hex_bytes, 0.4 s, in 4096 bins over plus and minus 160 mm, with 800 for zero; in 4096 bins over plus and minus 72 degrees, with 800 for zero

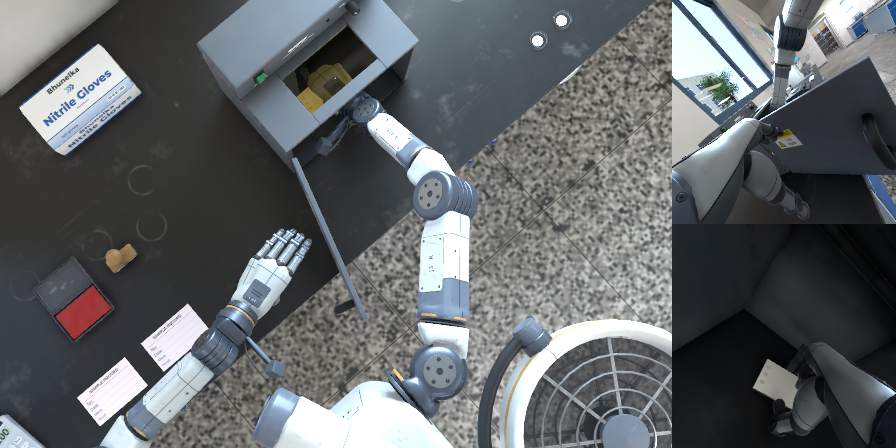R -44 1427 427, -14 98 17, -64 -22 74, 28, tips 16 18 107, 16 77 107, 6 45 63, -11 42 56, -22 42 51. L -94 1277 53, 26 88 40, -50 47 -73, 96, tips 15 12 123, 21 -106 124, 4 -106 125, -13 -107 121, -28 -104 102. Camera 2298, -1 99 10, 100 1 0

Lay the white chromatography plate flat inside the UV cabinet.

7FA7EA861800800800DE1800800800800800800800800800800800800800800800800800800800800800000800800800800800800800800800800800800800800800
